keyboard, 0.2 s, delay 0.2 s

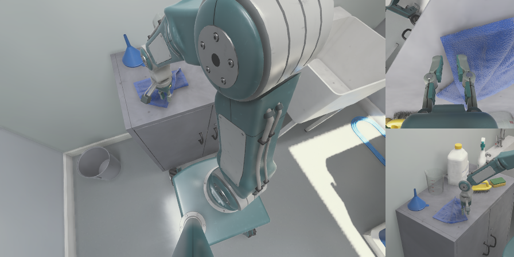R -107 518 388, -1 100 1, -90 -1 44, 18. Camera 1461, 0 90 44, 100 0 0

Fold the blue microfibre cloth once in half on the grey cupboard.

> f10 s1 q5
